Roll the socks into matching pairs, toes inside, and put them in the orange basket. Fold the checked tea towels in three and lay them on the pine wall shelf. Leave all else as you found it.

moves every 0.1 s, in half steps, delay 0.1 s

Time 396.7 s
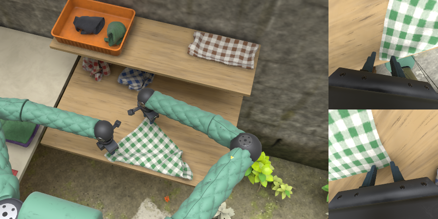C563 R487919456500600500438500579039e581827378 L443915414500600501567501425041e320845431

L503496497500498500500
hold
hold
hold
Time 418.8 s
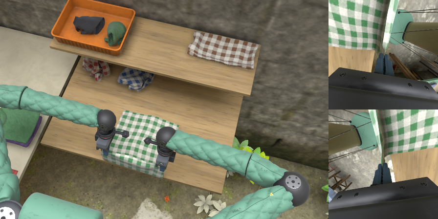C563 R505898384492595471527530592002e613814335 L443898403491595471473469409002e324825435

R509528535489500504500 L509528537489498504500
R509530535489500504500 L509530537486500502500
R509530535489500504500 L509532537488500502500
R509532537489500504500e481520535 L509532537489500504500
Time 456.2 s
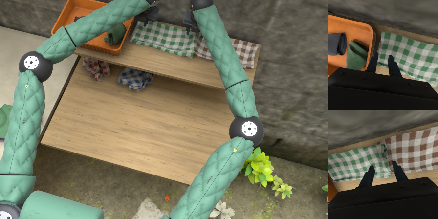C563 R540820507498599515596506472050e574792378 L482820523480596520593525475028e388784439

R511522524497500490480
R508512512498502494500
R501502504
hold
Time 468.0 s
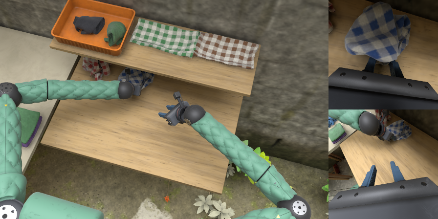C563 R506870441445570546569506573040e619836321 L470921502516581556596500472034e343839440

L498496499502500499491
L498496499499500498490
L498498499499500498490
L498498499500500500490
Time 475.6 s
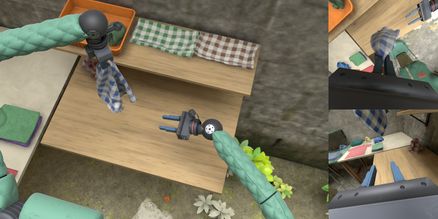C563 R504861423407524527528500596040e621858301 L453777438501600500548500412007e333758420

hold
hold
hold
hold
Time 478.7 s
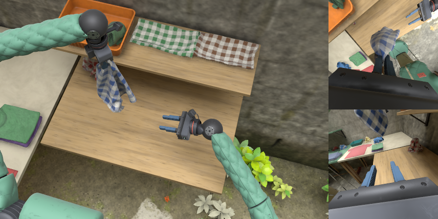C563 R504861423407524527528500596040e612883301 L453777438501600500548500412007e333758420

Re461562516
R493496498500504500500e466554511
R486496494501510502500
R474494489503518503500
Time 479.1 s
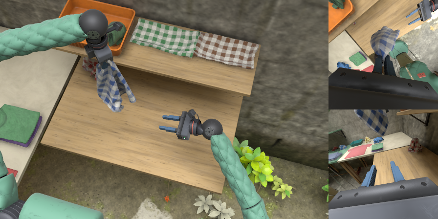C563 R503861423407524528529500596040e605893302 L453777438501600500548500412007e333758420

R462492484503528503500
R454490485504534505500
R452490485506536505500
R452490487506536506500
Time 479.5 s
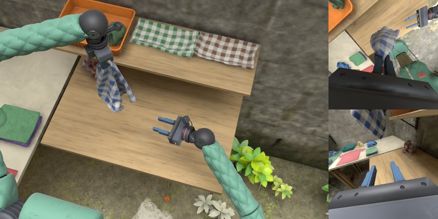C563 R498860421412522542543499590040e607893296 L453777438501600500548500412007e333758420

R455488491504534507500
R456490493504532505500e462558512
R455488497506534505500
R455486503506536506500
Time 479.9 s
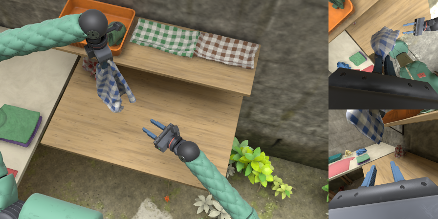C563 R489859419424516563564499577040e605896295 L453777438501600500548500412007e333758420

R459484508506536506500
R460486512504536505500
R460488514503538503500
R461486516504538501500
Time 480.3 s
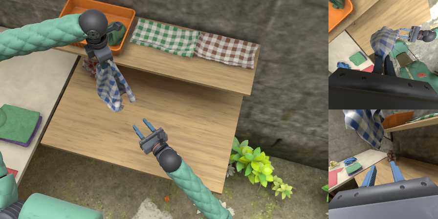C563 R479856420444510582583500556040e582922302 L453777438501600500548499412007e333758420

R461484516504538501500
R459484517504538501500
R459484515504538501500
R460482512504536501500
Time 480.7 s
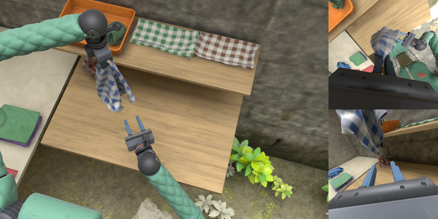C563 R471853424468507594595500532040e551940312 L453777438501600500548499412007e333758420

R467486510502530501500
R477490507502522501500
R490494501502512499500
hold
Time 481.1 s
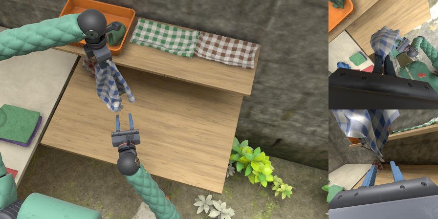C563 R464851427489504599599500511040e524948318 L452777438501600500548499412007e333758420

hold
hold
hold
hold
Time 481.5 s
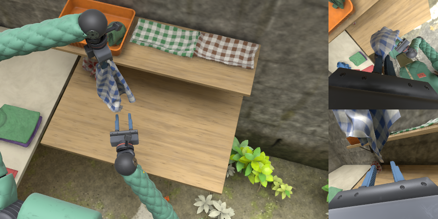C563 R464850427491504599600500509040e522948319 L453777438501600500548499412007e334758420

hold
hold
R504498499
hold
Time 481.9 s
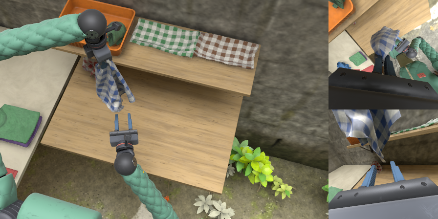C563 R464850427490504599600500510040e522948319 L452777438501600500548499412007e333758420

R501498498
hold
hold
hold
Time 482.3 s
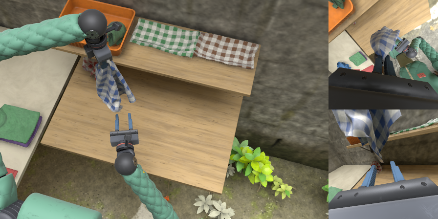C563 R464851427490504599600500510040e522948319 L453777438501600500548499412007e333758420

hold
hold
hold
hold
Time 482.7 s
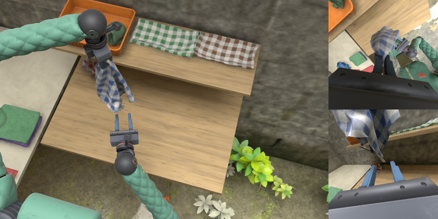C563 R464850427490504599600500510040e522948319 L453777438501600500548499412007e333758420

hold
hold
hold
hold
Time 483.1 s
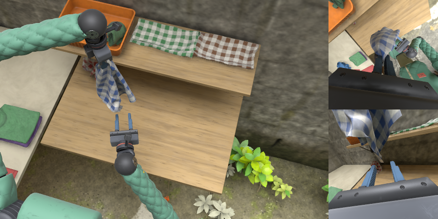C563 R464850427490504599600500510040e522948319 L453777438501600500548499412007e333758420

hold
hold
hold
hold
hold
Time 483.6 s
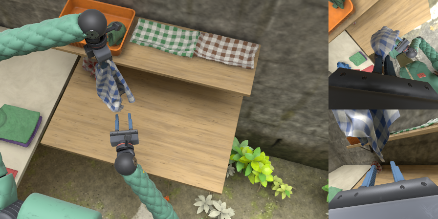C563 R464850427490504599600500510040e522948319 L453777438501600500548499412007e333758420

hold
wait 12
Re514494506
Re547482517
Re575468527
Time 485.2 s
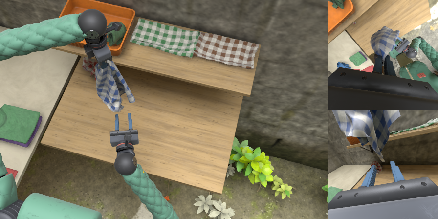C563 R464850427490504599600500510040e523948319 L452777438501600500548499412007e333758420

Re590458533
Re590454533
Re588450534
Re583446531
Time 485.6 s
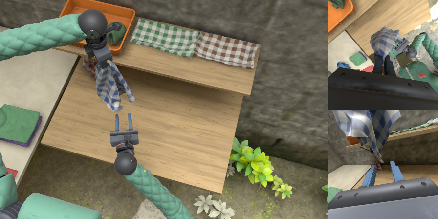C563 R464851427491504600600500509040e539941325 L453777438501600500548499412007e333758420

Re583442531
Re578440530
Re574438532
Re570436531
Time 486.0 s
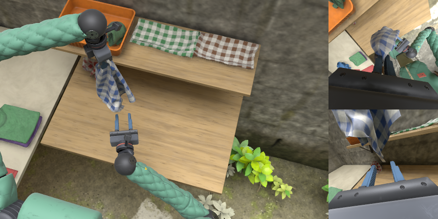C563 R464850427491503600600500509040e555929332 L452777438501600500548499412007e333758420

Re568434530
Re563432527
Re559430528
Re556428527
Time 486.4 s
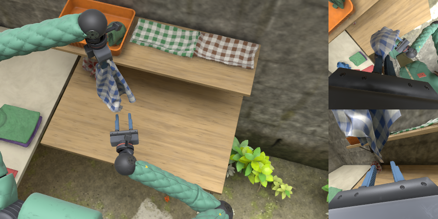C563 R464851427491503600600500509040e569916338 L453777438501600500548499412007e333758420

Re554426527
Re550426527
Re546426526
Re543424525
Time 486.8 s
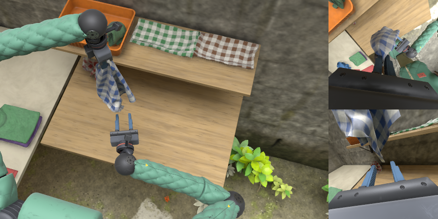C563 R464851427491503600600500509040e579902345 L453777438501600500548499412007e333758420

Re539422524
Re536424522
Re532424522
Re528422523
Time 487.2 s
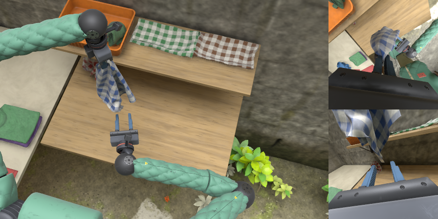C563 R464851427491503600600500509040e586886350 L453777438501600500548499412007e333758420

Re525426520
hold
hold
hold
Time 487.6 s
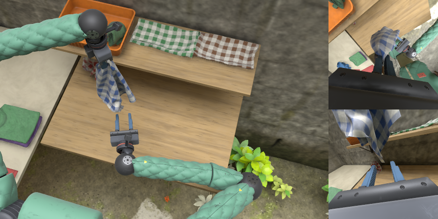C563 R464850427491503599600500509040e590873354 L453777438501600500548499412007e333758420

hold
R496496516e499496504
R491498532500500500503e494490514
R488498541
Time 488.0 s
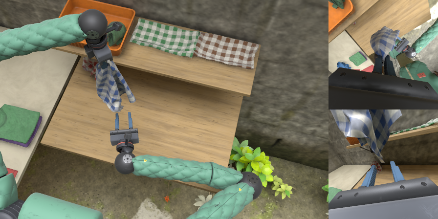C563 R464850429490504599600500510040e590873355 L453777438501600500548499412007e333758420

R488498543501498502505
R488498541
R488498537e488496514
R492498521
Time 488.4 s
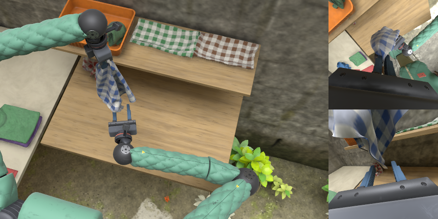C563 R461851438490503599599500510045e587872359 L453777438501600500548499412007e333758420

hold
R501498498
hold
hold
